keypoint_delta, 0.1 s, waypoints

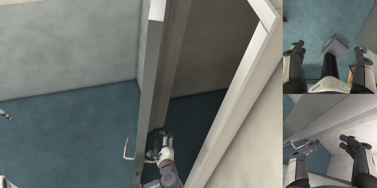R 147 1216 642, -10 40 91, 38 -83 40, 51, tips 0 -34 146, 12 33 147, -12 34 146. L -663 1457 864, 0 100 0, 99 0 11, 126, tips 0 75 145, 12 -74 147, -12 -74 147. Camera 2541, 5 81 58, 100 -6 0

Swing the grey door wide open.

R495513515472480507466465501t500500500i500500500m500501500 L500501500500500499499500503
